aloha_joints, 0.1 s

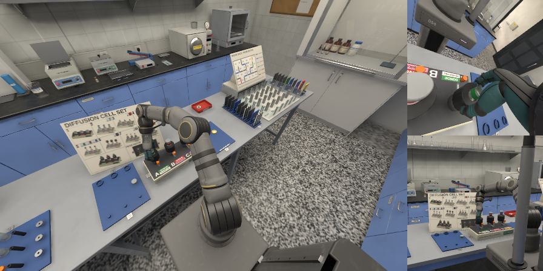R joints 23 55 44 65 -6 95 -127, 485 65 125, 0 0 -100, -78 62 0, 48, tips 12 8 105, 18 69 105, 4 69 105. Torso joints 575. Base. Camera 3 110 697, 54 -42 -73, -61 -79 0
[0.399, 0.957, 0.763, 1.132, -0.107, 1.655, -2.212, 0.60, 0.012, 0.008, 0.105, 0.018, 0.069, 0.105, 0.004, 0.069, 0.105, 0.575, 0.000, 0.000, 0.000]

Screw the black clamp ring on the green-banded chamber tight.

[0.587, 0.770, 0.757, 1.453, 0.125, 1.259, -1.876, 0.39, 0.015, 0.041, 0.098, 0.017, 0.049, 0.102, 0.004, 0.059, 0.103, 0.575, 0.000, 0.000, 0.000]
